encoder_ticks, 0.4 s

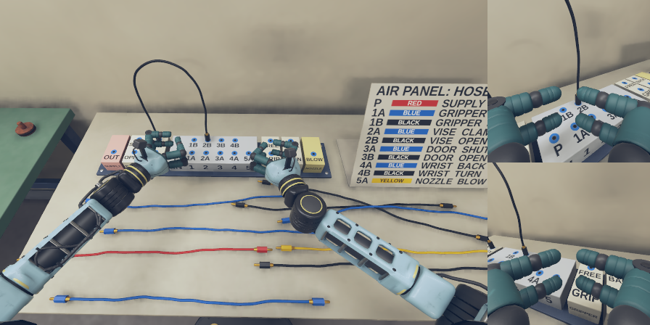R joints 10 31 -50 106 125 31 -2, 543 -65 141, 94 33 -10, 32 -94 -5, 15, tips 19 -16 109, 19 16 109, -19 16 109, -19 -16 109. L joints 1 42 -26 99 -5 7 130, 566 179 143, 86 -51 -7, -51 -86 -5, 15, tips 19 16 109, 19 -16 109, -19 -16 109, -19 16 109. Torso joints 753. Base. Head 0 54. Camera 126 -4 643, 58 0 -81, 0 -100 0
2164,2406,1478,3250,3471,2406,2020,15,19,-16,109,19,16,109,-19,16,109,-19,-16,109,2062,2521,1747,3174,1988,2125,3524,15,19,16,109,19,-16,109,-19,-16,109,-19,16,109,753,0,0,2048,2048,2667

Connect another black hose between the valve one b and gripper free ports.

2169,2397,1472,3247,3474,2410,2012,15,19,-16,109,19,16,109,-19,16,109,-19,-16,109,2061,2525,1750,3167,1992,2136,3527,16,19,15,109,19,-16,109,-19,-16,109,-19,16,109,753,-2,-40,2024,2048,2666
